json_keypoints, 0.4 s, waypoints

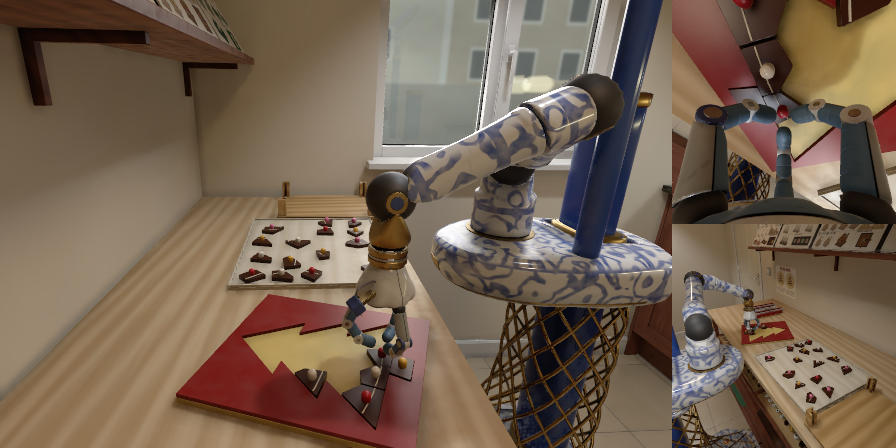R 410 358 37, 0 2 -100, 38 -93 -2, 19, tips 0 -18 132, 15 9 132, -15 9 132. Base. Camera 525 908 435, -6 -95 -32, -100 6 2
{"arm": {"points": [409.9, 356.2, 157.1, 402.6, 376.5, 37.4, 417.6, 340.0, 36.8], "thumb": [0.0, -17.9, 132.1], "index": [15.5, 8.6, 132.4], "middle": [-15.2, 8.7, 132.1]}, "base": [0.0, 0.0, 0.000]}

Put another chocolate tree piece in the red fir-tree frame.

{"arm": {"points": [425.5, 277.6, 183.4, 413.4, 294.9, 63.6, 437.6, 263.2, 63.2], "thumb": [0.0, -17.6, 132.0], "index": [15.0, 8.2, 132.3], "middle": [-15.1, 8.5, 132.0]}, "base": [-0.1, -0.1, 0.000]}
